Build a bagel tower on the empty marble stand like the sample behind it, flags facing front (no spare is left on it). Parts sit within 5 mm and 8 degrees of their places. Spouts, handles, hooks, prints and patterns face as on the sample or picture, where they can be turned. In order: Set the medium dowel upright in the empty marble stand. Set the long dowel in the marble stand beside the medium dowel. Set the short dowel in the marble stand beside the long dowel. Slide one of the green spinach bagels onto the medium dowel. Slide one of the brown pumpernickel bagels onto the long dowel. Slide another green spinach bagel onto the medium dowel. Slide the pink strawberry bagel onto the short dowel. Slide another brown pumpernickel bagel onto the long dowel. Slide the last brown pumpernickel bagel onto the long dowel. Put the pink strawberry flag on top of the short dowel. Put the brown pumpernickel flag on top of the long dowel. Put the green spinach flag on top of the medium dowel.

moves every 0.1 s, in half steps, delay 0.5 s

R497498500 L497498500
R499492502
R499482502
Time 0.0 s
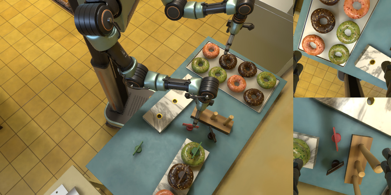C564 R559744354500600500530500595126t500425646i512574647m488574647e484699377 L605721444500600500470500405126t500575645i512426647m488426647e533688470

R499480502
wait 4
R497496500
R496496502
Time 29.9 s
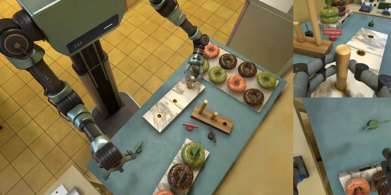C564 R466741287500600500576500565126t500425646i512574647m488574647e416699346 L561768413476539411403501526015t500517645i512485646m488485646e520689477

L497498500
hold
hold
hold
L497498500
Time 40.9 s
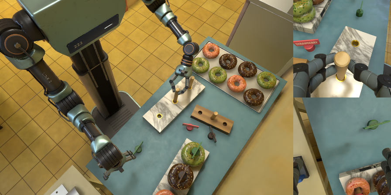C564 R466741287500600500576500565126t500425646i512574647m488574647e416699346 L537756388473569433408501539013t500516644i512486646m488485646e506690486

hold
Lt500483493i500514495m500514495
L499500502t500494498i500505499m500505499
Lt500501500i500499500m500499500
L497500500t500502500i500498500m500498500
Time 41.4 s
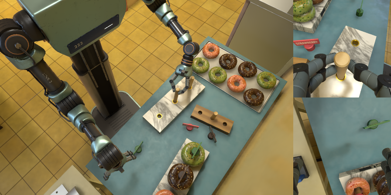C564 R467741287500600500576500565126t500425646i512574647m488574647e416699346 L538756388473570434408501539013t500516644i512486646m488485646e506689486

Lt500503500i500497500m500497500
Lt500503500i500496500m500496500
Lt500513500i500487500m500486500
Lt500514500i500485500m500485500
Lm500489500
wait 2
L503486512t500504501i500496500m500496500
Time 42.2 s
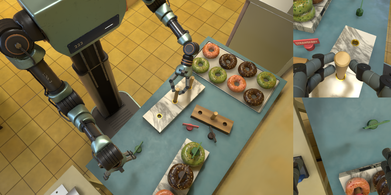C564 R467741287500600500576500565126t500425646i512574647m488574647e416699346 L537756388473570434408500539027t500523645i512479647m488478647e506690486

L508472526
L517456545
L525446551500498500500t500501500
L542442528500488500500
L557452490499476502500
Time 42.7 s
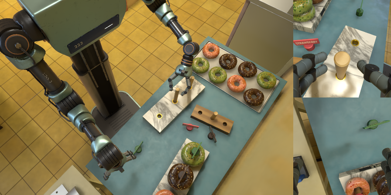C564 R467741287500600500576500565126t500425646i512574647m488574647e416699346 L538756389473570434408501538050t500534645i512467647m488467647e507689487

L573478462497468500500
L581506450497464500500
L581532447497462500500
L577548450497464500500
L574554453498466499500
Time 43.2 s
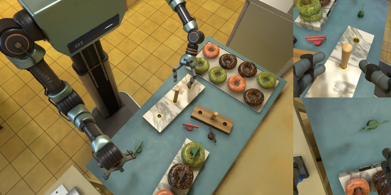C564 R467741287500600500576500565126t500425646i512574647m488574647e416699346 L549743395480570431404500528056t500537646i512464647m488464647e520673498

L573554454498464499500
L574554453498464499500
L569552456498468499500
L555540466500474497500
L537526477500482497500
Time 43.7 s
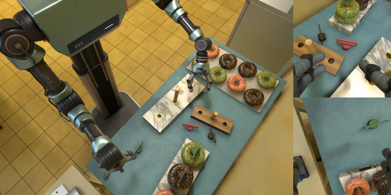C564 R467741287500600500576500565126t500425646i512574647m488574647e416699346 L568752383499568427400499500056t500537646i512464647m488464647e517688481

L517512490501490498500
hold
hold
hold
L503512485t500496500i500504500m500504500
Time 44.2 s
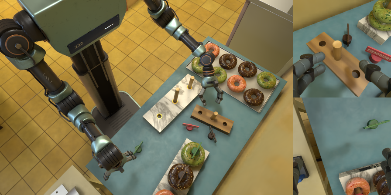C564 R467741287500600500576500565126t500425646i512574647m488574647e416699346 L585763373518567428403500476056t500537646i512464647m488464647e516696463

L506528468498500499500t500495500i500510500m500510500
L509538454t500495500i500505500m500505500
L509540454t500495500i500505500m500505500
L507532460t500495500i500504500m500504500
L503524472t500497499i500502499m500502499
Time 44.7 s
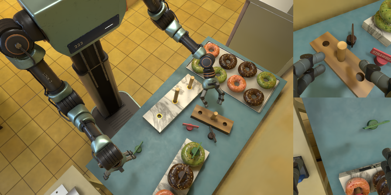C564 R467741287500600500576500565126t500425646i512574647m488574647e416699346 L586765372519567429403500474055t500536646i512465647m488465647e517697460

L502512487t500490497i500508498m500508498
Lt500496499i500503499m500503499
Lt500491498i500507499m500507499
Lt500503501i500498501m500498501
Lt500500501i500501501m500501501
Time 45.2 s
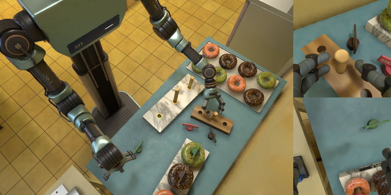C564 R467741287500600500576500565126t500425646i512574647m488574647e416699346 L588774361519567428403500474039t500529646i512473647m488473647e520697444

Lt500499502i500502501m500503501
hold
Lt500496500i500504500m500504500
Lt500495500i500504500m500505500
Lt500495500i500504500
Lt500495500i500504500m500504500
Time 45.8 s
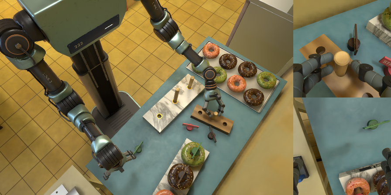C564 R467741287500600500576500565126t500425646i512574647m488574647e416699346 L589775361519567428403500474029t500524645i512477646m488477646e520697443

Lt500501500i500505500m500499500
L497498500t500495498i500503499m500504499
Lt500485494i500510496m500511496
Lt500476489i500515493m500518493
Lt500476488i500517492m500518492
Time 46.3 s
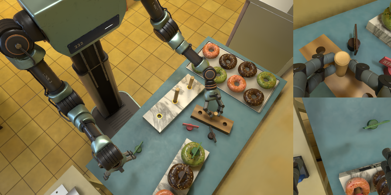C564 R467741287500600500576500565126t500425646i512574647m488574647e416699346 L589775361519567428403500474018t500518646i512483647m488483647e520697443

L497494500i500518492m500519492
L497476500
L497456500
L493438502
L482430504500502500500
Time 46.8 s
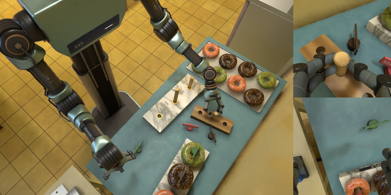C564 R467741287500600500576500565126t500425646i512574647m488574647e416699346 L589775361519567428403500474014t500515645i512484646m488484646e520697443

L450434508500508500500
L418446514500512500500
L395460518497516500500
L387466519497518500500
L384470517499518502500
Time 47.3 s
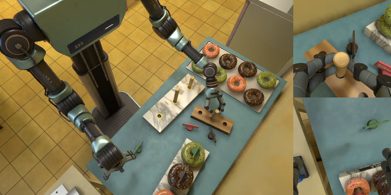C564 R467741287500600500576500565126t500425646i512574647m488574647e416699346 L587764361519567428403500474014t500515645i512485646m488484646e518698450

L385472518500518500500
L387472516500518500500
L385472518500518500500
L388470517499518502500
L388474517499518502500
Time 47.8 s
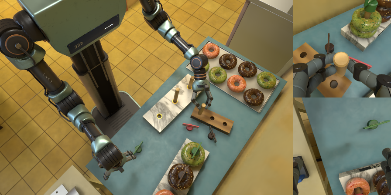C564 R467741287500600500576500565126t500425646i512574647m488574647e416699346 L562754365510567426401500487014t500515645i512485646m488484646e505699467

L390486518499518502500
L394506516500516500500
L415544515500514500500
L444572509500510500500
L469574505
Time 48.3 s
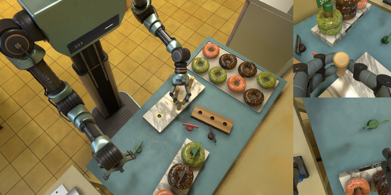C564 R467741287500600500576500565126t500425646i512574647m488574647e416699346 L531746370497567426400500504014t500515645i512485646m488484646e488698477

L486554502
L496530502
L498510503
hold
hold
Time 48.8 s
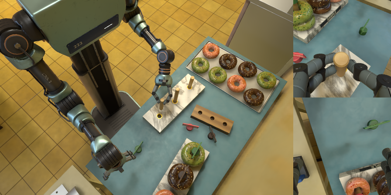C564 R466741287500600500576500565126t500425646i512574647m488574647e416699346 L514758372491567426401500512014t500515645i512485646m488484646e472697475

L496500485503500500500
L495502469506500499500
L494510461507500498500
L495518466507500498500
L494522481
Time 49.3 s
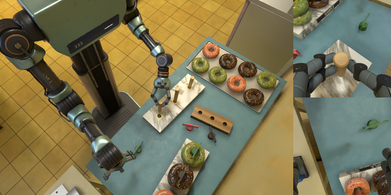C564 R467741287500600500576500565126t500425646i512574647m488574647e416699346 L514762372491567426401500512014t500515645i512485646m488484646e471698474

L498520496
L498518503
L500516503
L499510502
hold
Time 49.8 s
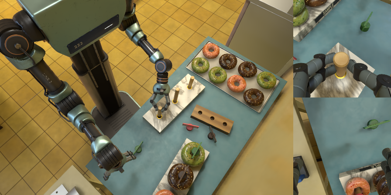C564 R467741286500600500576500565126t500425646i512574647m488574647e416699346 L513766364492571430401501512014t500515645i512485646m488484646e468700463

hold
L498520503
L496532505
L495528506
L496516505
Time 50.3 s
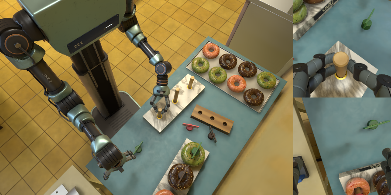C564 R466741287500600500576500565126t500425646i512574647m488574647e416699346 L513769364492570429401501512014t500515645i512484646m488484646e469701463

hold
hold
L496514505
L496522505
L496526505t500479490i500519492m500520492
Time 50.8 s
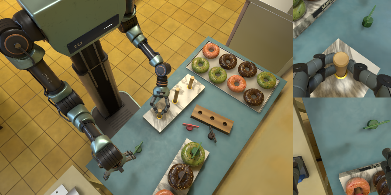C564 R466741287500600500576500565126t500425646i512574647m488574647e416699346 L513772365492570429401501512014t500515644i512484646m488484646e470701462

L498524503
L498518503
hold
L496506505
L498500503
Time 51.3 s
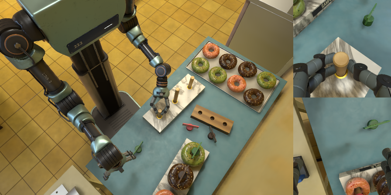C564 R466741287500600500576500565126t500425646i512574647m488574647e416699346 L513774365492570429401501512014t500515644i512484646m488484646e470701461

hold
hold
hold
L498500503t500483493i500514495m500515495
L498498503t500494498i500505498m500505498
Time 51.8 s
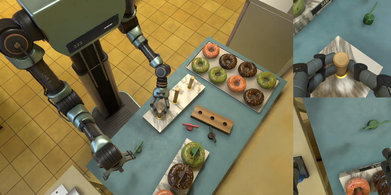C564 R466741287500600500576500565126t500425646i512574647m488574647e416699346 L513775365492570429401501512014t500515645i512485646m488484646e471701461

Lt500501500i500499500m500499500
Lt500502500i500498500m500498500
Lt500503500i500497500m500497500
Lt500504500i500497500m500496500
Lt500512500i500487500m500488500
Lt500515500i500485500m500486500
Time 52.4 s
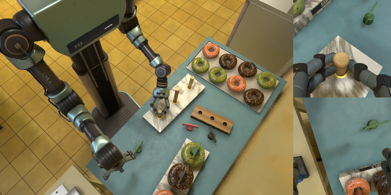C564 R467741287500600500576500565126t500425646i512574647m488574647e416699346 L513775365492571430401501512015t500516645i512484646m488483647e470701461

Li500489500m500489500
hold
Lm500498500
L499494504
L499486514
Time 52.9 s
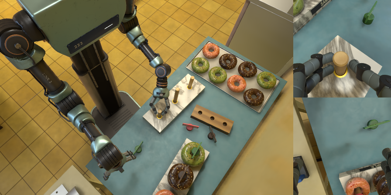C564 R467741287500600500576500565126t500425646i512574647m488574647e416699346 L513775365492571430401501512033t500525645i512475647m488475647e470701461

L503476527
L504466538
L504450545
L504432542
L504418532
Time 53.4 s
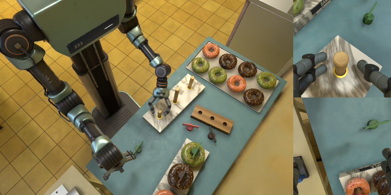C564 R467741287500600500576500565126t500425646i512574647m488574647e416699346 L513774365492571430401501512050t500534645i512467647m488467647e470701463

L501414518
L499424504
L498442499
L498462499
hold
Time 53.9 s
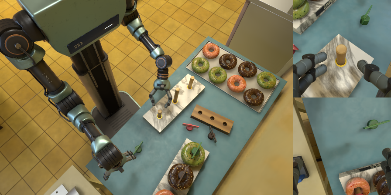C564 R467741287500600500576500565126t500425646i512574647m488574647e416699346 L514762375492571430401501512050t500534645i512467647m488467647e471697476

hold
hold
L499498502
L499498502
B497503495
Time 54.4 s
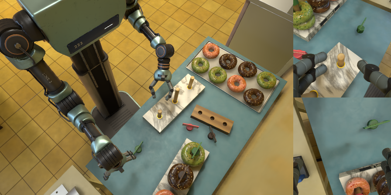C564 R467741287500600500576500565126t500425646i512574647m488574647e416699346 L514747376492571430401501512050t500534645i512467647m488467647e472695480

B492509486
B485518474
B478526463
B473533453
B468540443
B464545436
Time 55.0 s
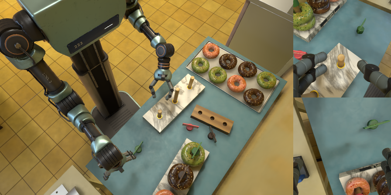C564 R466741287500600500577500564126t500425646i512574647m488574647e415699348 L514747376491571430401501513050t500534645i512467647m488467647e474695482

B461549430
B458554424
B457557420
B456558417
B456558417
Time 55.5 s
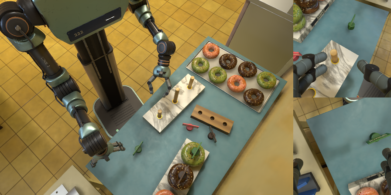C564 R448741303500600500586500551126t500425646i512574647m488574647e408699374 L510747383480571432404501529050t500534645i512467647m488467647e489695495

B457556421
B458554424
B462549429
B465545435
B468540442
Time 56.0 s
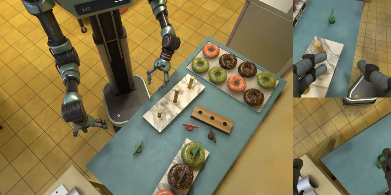C564 R425741337500600500597500526126t500425646i512574647m488574647e406699416 L507747396462571440416501554050t500534645i512467647m488467647e518695510

B473534452
B479526462
B485518474
B491510484
hold
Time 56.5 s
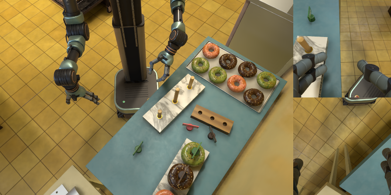C564 R413741374500600500600500498126t500425646i512574647m488574647e414699452 L508747409447571453434501575050t500534645i512467647m488467647e545695516

hold
hold
hold
hold
hold
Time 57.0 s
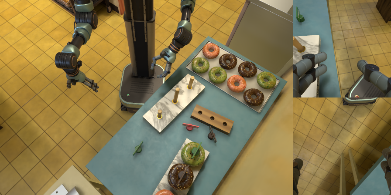C564 R412740387500600500599500490126t500425646i512574647m488574647e419699464 L509747414443570457440501580050t500534645i512467647m488467647e555695516

R502502504 L502502504
R499516502e500516497 L500514500e500518497
R497532500e500534497 L498532499e500536497
R497544500e500546497 L497544500e498546499
R500542500e500544500 L499544502e500546500
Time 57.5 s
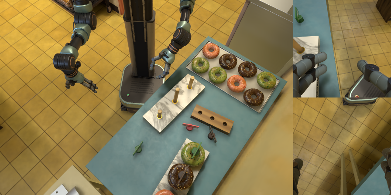C564 R411741386500600500599500490126t500425646i512574647m488574647e419699464 L508747413444571457440501580050t500534645i512467647m488467647e555695516

R500534503e500540500 L500534503e502540501
R502518504e500524500 L502518504e502524501
hold
hold
L499500502
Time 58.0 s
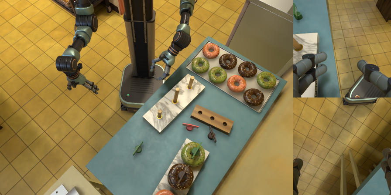C564 R411748386500600500599500490126t500425646i512574647m488574647e419707464 L508754413443571457440501580050t500534645i512467647m488467647e555703516

R499500502
Lt500502500i500498500m500498500
L506500505502502497500t500510500i500490500m500490500
L515500511506504492500t500518500i500482500m500482500
L529504518511506485500t500521500i500475500m500476500
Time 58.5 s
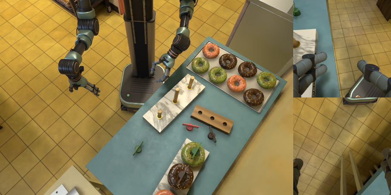C564 R411752386500600500599500490126t500425646i512574647m488574647e419710464 L509758413444571457440501580050t500534645i512467647m488467647e555706516

L540506527513508479500t500527500i500473500m500475500
L549508531516512475500t500523501i500476500m500476500
L554510535518514471500t500517500
L554510535520514470500i500493499m500491499
L556510536519512467500t500504499
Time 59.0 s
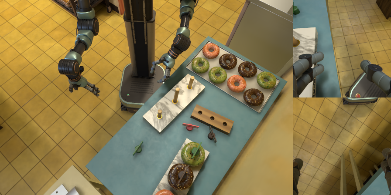C564 R411752386500600500599500490126t500425646i512574647m488574647e419710464 L510758414445574460442501581074t500546645i512455647m488455647e558705515

L554510535516512467500
L554510537516514467500t500501500i500499500
L556512539516514467500
L554510537515514466500
L554512537515514466500
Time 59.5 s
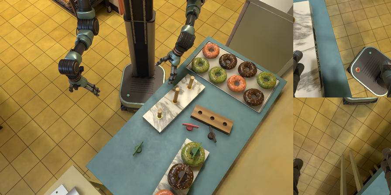C564 R411752386500600500599500490126t500425646i512574647m488574647e419710464 L525762424464591480452501588126t500574646i512427647m488426647e566704512

L553512536515512466500
L554512537513512465500
L554512537512514464500
L554512537512514464500
L553512536510512465500
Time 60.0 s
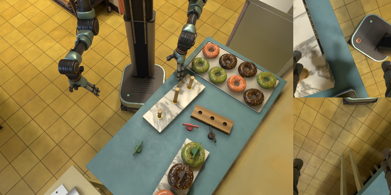C564 R411752386500600500599500490126t500425646i512574647m488574647e419710464 L540765433490599495463501593126t500576646i512426647m488426647e566704512

L554512537509512464500
L553512539509514464500
L553514539507514463500
L551514535506514465500
L542510531504510471500
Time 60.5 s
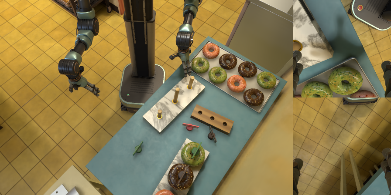C564 R411752386500600500599500490126t500425646i512574647m488574647e419710464 L553768441518598505473500596126t500576646i512426647m488426647e559704517

L531506522503508480500
L518504513501504488500
hold
hold
hold
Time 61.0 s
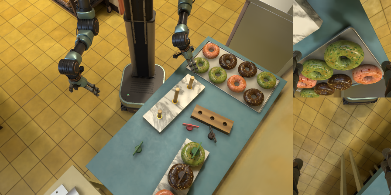C564 R411752386500600500599500490126t500425646i512574647m488574647e419710464 L569772451549587508485500599126t500576646i512426647m488426647e552702523

hold
L500498503
L500500503
hold
hold
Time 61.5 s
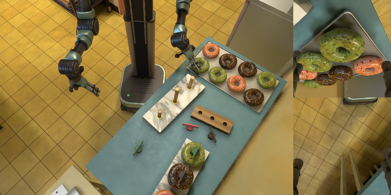C564 R411752386500600500599500490126t500425646i512574647m488574647e419710463 L571772452554584507487500599126t500576646i512426647m488426647e551702524

hold
L515510503t500498500i500501500m500501500
L529522504t500494502i500505502m500504502
L545536506501500498500t500498500i500502500m500502500
L550544507t500495501i500504501m500504501
L540550507t500490503i500508502m500508502
L521550505t500502499i500499499m500499499
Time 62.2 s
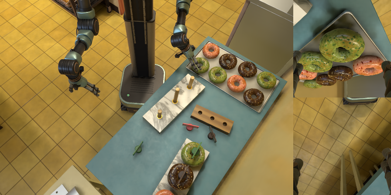C564 R411752386500600500599500490126t500425646i512574647m488574647e419710463 L571773453554584507487500599126t500575646i512426647m488426647e552702524

L505540504
L499530502i500495498
L499516502498502499500
L499504502
hold
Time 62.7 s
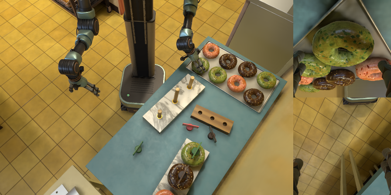C564 R411752386500600500599500490126t500425646i512574647m488574647e419710463 L581784454554584508486499599117t500566648i512433648m488433648e561702520

hold
Lt500495500i500504500m500504500
Li500505500m500505500
Lt500495500i500505500m500505500
Lt500497500i500505500m500505500
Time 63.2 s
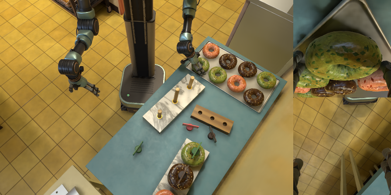C564 R411752386500600500599500490126t500425646i512574647m488574647e419710464 L582789454555583507487500599126t500573646i512428647m488428647e559703519

Lt500497500i500505500m500505500
Lt500497500i500504500m500505500
Lt500502500i500504500m500499500
Lt500498501i500501501m500501501
L499496502t500495502i500502501m500503501
L499478502
L500458500i500503500m500504500
L498436496500504500500t500496500i500504500
L492424487500508500500
L482414467500518500500m500504500
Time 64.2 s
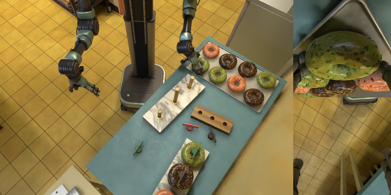C564 R411752386500600500599500490126t500425646i512574647m488574647e419710464 L582789454555583507487500599113t500567646i512438647m488437647e559703519

R499498502 L472406447500530500500t500495501m500504501
L466406438500536500500
L463408436500536500500
L464410434500536500500
L465418432500538500500
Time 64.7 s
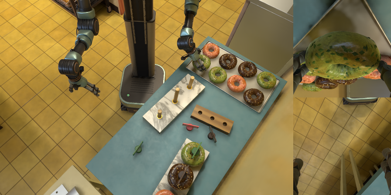C564 R411752386500600500599500490126t500425646i512574647m488574647e419710464 L580775451554584505491500600111t500566646i512439647m488438647e563700522

L464446431500540500500
L462474427498542499500t500495501i500504501m500505501
L460492429498540499500
L464496431500538500500
L472498447500530500500
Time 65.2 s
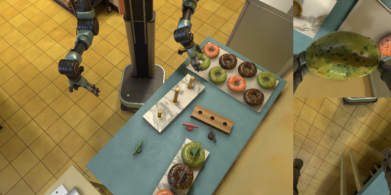C564 R411752386500600500599500490126t500425646i512574647m488574647e419710463 L572752434553584488523500597110t500565646i512439647m488438647e558704518

L481498461499524502500
L490500483
hold
hold
hold
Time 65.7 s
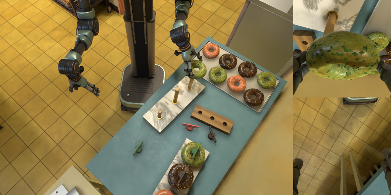C564 R411752386500600500599500490126t500425646i512574647m488574647e419710464 L562747416546584471554500584109t500565646i512440647m488439647e547710510

L498516503500502497500
L496536502
L496550502500500497500
L499554502
L500560503498500499500
